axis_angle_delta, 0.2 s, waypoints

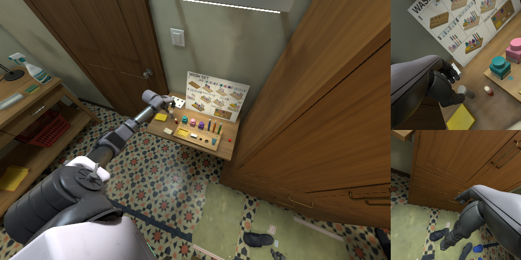R 271 -329 83, 0 0 -100, 100 0 0, 96, tips 15 -12 123, 26 105 124, 5 106 125, -16 106 122, -40 102 103. L 505 604 116, 0 0 -100, -98 -19 0, 36, tips 15 -22 124, 23 -72 126, 5 -73 126, -11 -40 66, -27 -38 59. Base. Head 45 60. Camera 207 48 856, 35 36 -86, 71 -70 0

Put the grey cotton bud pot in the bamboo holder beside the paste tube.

right position: -0.1 -0.1 0.0; rotation: -0.44 0.90 0.03 0.1; thumb: 0.0 0.0 0.0; index: 0.0 0.0 0.0; ring: 0.0 0.0 0.0
left position: 0.2 0.5 -0.8; rotation: 0.25 0.47 -0.85 0.3; gripper: 3.6; thumb: 0.0 0.0 0.0; index: 0.0 0.0 0.0; middle: 0.0 0.1 0.0; ring: 0.0 -0.1 -0.1; little: 0.0 0.0 -0.1
base: 0.0 0.0 0.0
